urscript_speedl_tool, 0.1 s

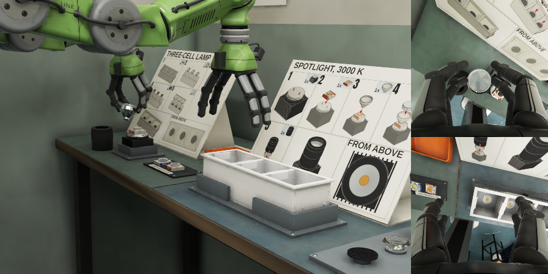R 61 185 1171, 1 100 5, 73 3 -68, 126, tips 18 -74 147, 18 74 147, -18 74 147, -18 -74 147. L -204 226 1574, 10 98 20, 91 -1 -42, 40, tips 19 28 147, 18 -28 146, -18 -30 147, -18 30 147. Camera 346, 0 20 98, 100 -1 0

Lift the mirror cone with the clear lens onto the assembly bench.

speedl(in_tool([0.000, 0.000, 0.000, 0.00, 0.00, 0.00]), a=5) # right
rq_move(0) # right
set_thumb([0.000, 0.000, 0.000]) # right
set_index([0.000, 0.000, 0.000]) # right
set_middle([0.000, 0.000, 0.000]) # right
set_ring([0.000, 0.000, 0.000]) # right
speedl(in_tool([0.048, -0.085, 0.067, 0.00, 0.56, 0.13]), a=5) # left
rq_move(174) # left
set_thumb([0.000, 0.000, 0.000]) # left
set_index([0.000, 0.000, 0.000]) # left
set_middle([0.000, 0.000, 0.000]) # left
set_ring([0.000, 0.000, 0.000]) # left
